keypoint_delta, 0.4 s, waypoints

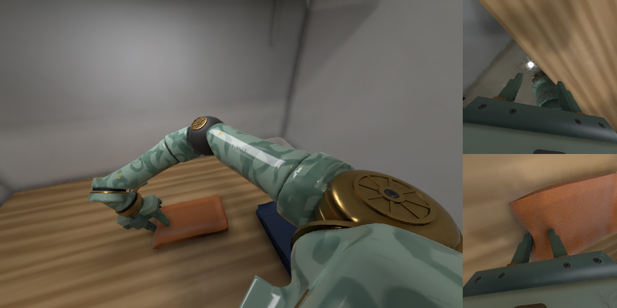R -235 516 313, 35 93 11, 89 -36 26, 35. L -421 378 -86, -6 100 6, 59 -1 80, 67. Base. Head -54 36. Camera 1318, 0 58 81, 100 0 0

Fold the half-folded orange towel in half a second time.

R508500503489500496484509494 L500500500 B500500500
